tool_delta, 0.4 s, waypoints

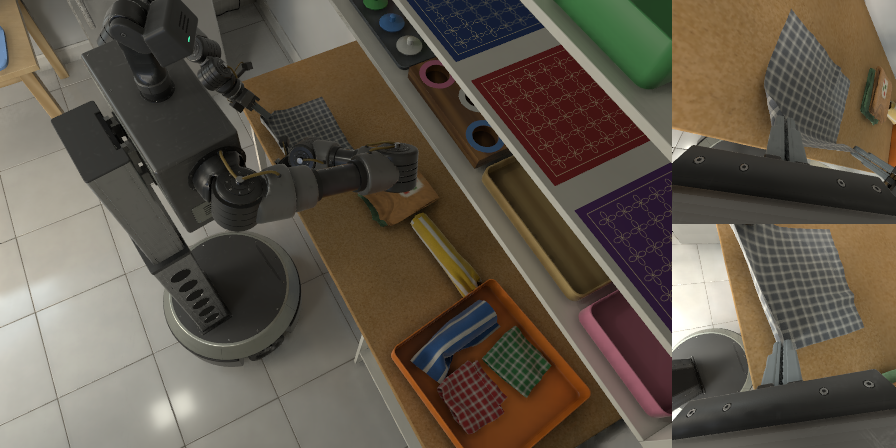R -80 1275 804, 7 81 58, 87 -33 37, 2. L -192 1276 1005, 63 77 -7, 51 -49 -70, 2. Base. Camera 2175, 2 90 44, 100 -2 0

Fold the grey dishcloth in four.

R489466515501501501498 L468482508500501499503 B500500500
